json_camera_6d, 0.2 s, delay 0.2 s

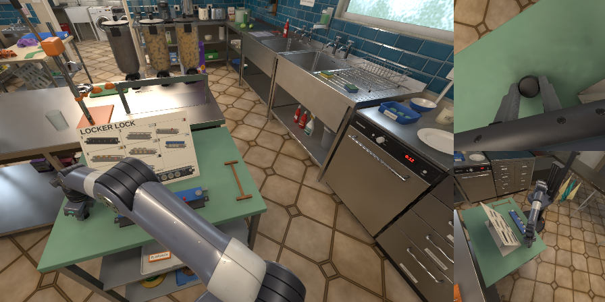R -546 236 741, -35 71 62, -5 -67 74, 30. Base. Camera 693, 0 -74 -67
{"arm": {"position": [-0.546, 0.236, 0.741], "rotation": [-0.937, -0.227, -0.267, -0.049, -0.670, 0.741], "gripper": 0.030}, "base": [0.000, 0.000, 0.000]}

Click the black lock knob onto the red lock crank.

{"arm": {"position": [-0.545, 0.215, 0.722], "rotation": [-0.936, -0.227, -0.268, -0.050, -0.670, 0.741], "gripper": 0.000}, "base": [0.000, 0.000, 0.000]}
